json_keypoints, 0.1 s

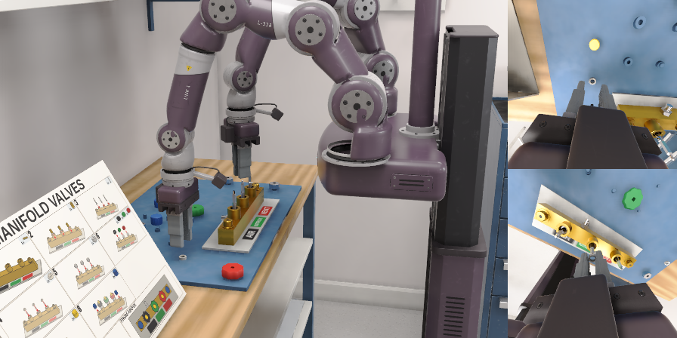R 341 -2 144, 0 0 -100, 66 -75 0, 15. L 419 213 59, 0 0 -100, -10 -99 0, 29. Base. Camera -32 1356 590, 23 -93 -30, -97 -24 -2
{"right": {"points": [341.1, -2.0, 263.9, 330.0, 11.1, 143.9, 352.9, -14.9, 143.9]}, "left": {"points": [418.4, 212.8, 179.4, 416.5, 188.4, 59.4, 421.5, 237.5, 59.5]}, "base": [0.0, 0.0, 0.000]}

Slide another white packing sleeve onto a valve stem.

{"right": {"points": [340.9, -3.3, 253.0, 331.1, 8.5, 133.0, 351.4, -14.6, 133.0]}, "left": {"points": [418.1, 211.3, 167.3, 416.0, 186.9, 47.2, 421.1, 236.0, 47.3]}, "base": [0.2, 0.2, 0.000]}
